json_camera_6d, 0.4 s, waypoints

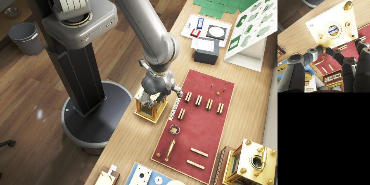R 66 30 842, 1 56 83, 84 -45 29, 9, tips 0 -18 176, 30 96 176, 0 15 177, -30 97 175. Base. Camera 885, -1 -56 -83
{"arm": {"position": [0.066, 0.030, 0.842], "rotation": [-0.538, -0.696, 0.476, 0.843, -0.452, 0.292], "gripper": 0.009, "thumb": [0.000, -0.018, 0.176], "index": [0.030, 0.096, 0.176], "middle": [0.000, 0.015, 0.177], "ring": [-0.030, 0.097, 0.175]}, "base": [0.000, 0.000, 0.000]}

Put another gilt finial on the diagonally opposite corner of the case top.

{"arm": {"position": [0.066, 0.031, 0.844], "rotation": [-0.439, -0.742, 0.506, 0.898, -0.370, 0.237], "gripper": 0.000, "thumb": [0.000, 0.001, 0.168], "index": [0.030, 0.095, 0.176], "middle": [0.000, -0.012, 0.164], "ring": [-0.030, 0.094, 0.176]}, "base": [0.000, 0.000, 0.000]}
